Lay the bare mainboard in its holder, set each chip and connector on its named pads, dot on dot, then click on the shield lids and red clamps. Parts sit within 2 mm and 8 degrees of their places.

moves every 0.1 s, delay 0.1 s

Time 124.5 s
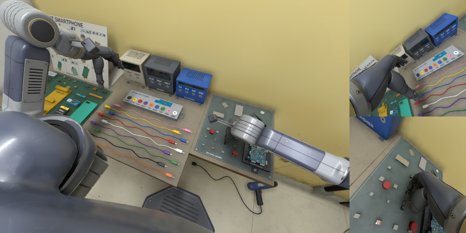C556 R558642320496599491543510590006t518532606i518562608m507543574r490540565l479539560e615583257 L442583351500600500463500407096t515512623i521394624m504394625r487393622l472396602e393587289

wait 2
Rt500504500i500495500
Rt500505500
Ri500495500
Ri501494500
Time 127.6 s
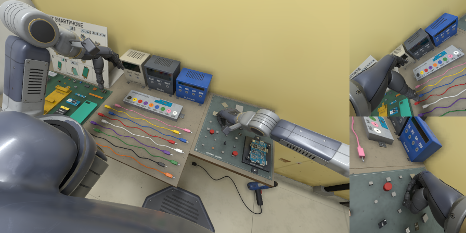C556 R555642333499600504467496594002t517533606i519556607m507543569r490541561l479540556e620572254 L442583351500600500463500407096t515512623i521394624m504394625r487393622l472396602e393587289

Rt500497500m500500502r500500502l500500502
Rm500499503r500499503l500499503
Rm499500504r500499503
Rr500500502
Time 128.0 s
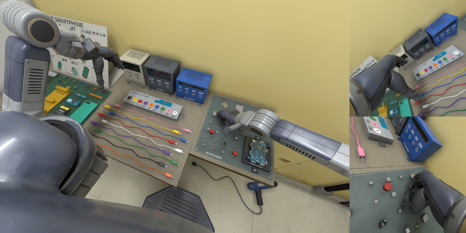C556 R555642333499600504467496594008t517530607i518563607m507543572r490540564l478539558e620572254 L442583351500600500463500407096t515512623i521394624m504394625r487393622l472396602e393587289

Rr500500502l501500501
Rm500501501
hold
R500500499500499500500
R500501499500495500500
R501502498500491500500
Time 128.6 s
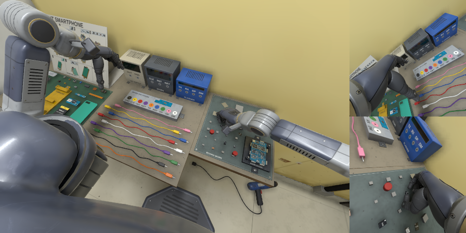C556 R555642333499600504466496594009t517530606i518563607m506544574r490540566l479539559e620571255 L442583351500600500463500407096t515512623i521394624m504394625r487393622l472396602e393587289

hold
R501501499500498500500
hold
hold
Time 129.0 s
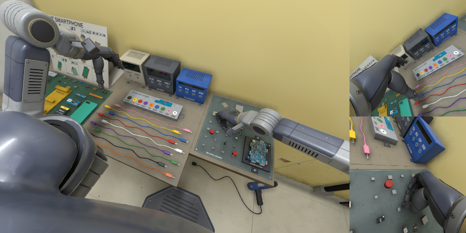C556 R555643333499600503459496591008t517530606i518563607m506544574r490540566l479539559e620569255 L442583351500600500463500407096t515512623i521394624m504394625r487393622l472396602e393587289

Rt500504501i500496501
hold
Rt500504500i500495500
Rt500503500i501495500
Ri501495500
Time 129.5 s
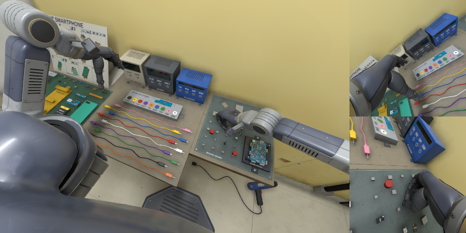C556 R555643333499600503459496591003t518534606i518559608m506544574r490540566l479539559e620569255 L442583351500600500463500407096t515512623i521394624m504394625r487393622l472396602e393587289

Rt500502500i501495500
Rt500501500i500498500
Rt500500499i500498499r500500499
Rt500502498i500497498m500500497r500500497l500500498
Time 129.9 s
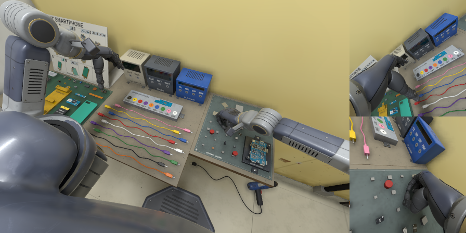C556 R555643333499600504459496591000t517535607i519556608m506544574r490540566l479539559e620569255 L442583351500600500463500407096t515512623i521394624m504394625r487393622l472396602e393587289

R501498498
R501493497t501504498i501496498m500500497r500500497l501500497
R504486494500498500500m500500497r500500497
R508482489500495500500m500500497l501501498e507478491
